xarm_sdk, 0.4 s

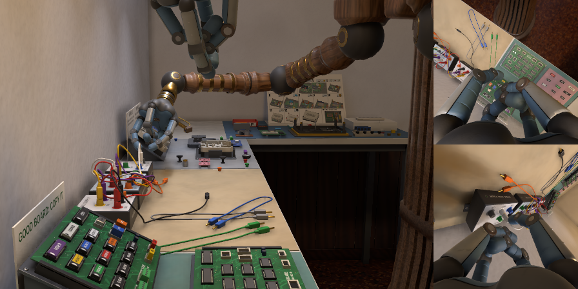R 702 -329 105, 28 72 -63, 23 59 78, 0, tips 0 20 150, 20 1 179, 0 -23 107, -20 0 179. L 542 363 366, -23 -29 -93, -95 25 16, 0, tips 0 -20 149, 20 0 179, 0 24 107, -20 0 179. Base. Camera 581 1175 383, -6 -98 -18, -100 6 0
right.set_servo_cartesian([702.2, -329.1, 104.8, 129.0, 0.0, 158.6])
right.set_gripper_position(0)
right.move_thumb(0.0, 19.9, 150.4)
right.move_index(20.3, 0.6, 179.3)
right.move_middle(0.0, -23.5, 107.1)
right.move_ring(-20.0, -0.2, 179.4)
left.set_servo_cartesian([541.7, 363.3, 366.2, 170.5, -19.6, -101.7])
left.set_gripper_position(0)
left.move_thumb(0.0, -19.9, 149.4)
left.move_index(19.5, -0.4, 179.0)
left.move_middle(0.0, 24.3, 107.2)
left.move_ring(-19.8, 0.0, 178.9)
base.move(0.0, 0.0, 0.0)

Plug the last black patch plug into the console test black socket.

right.set_servo_cartesian([674.9, -333.4, 140.8, 143.8, 0.0, 159.9])
right.move_thumb(0.0, 25.7, 141.7)
right.move_index(20.2, 0.5, 179.3)
right.move_middle(0.0, -25.9, 112.9)
right.move_ring(-19.7, 0.6, 179.4)
left.set_servo_cartesian([541.5, 363.2, 366.4, 170.6, -19.7, -101.7])
left.move_thumb(0.0, -25.7, 142.6)
left.move_index(20.3, -0.3, 179.1)
left.move_middle(0.0, 25.6, 112.9)
left.move_ring(-19.9, -0.3, 178.2)
base.move(0.0, 0.1, 0.0)
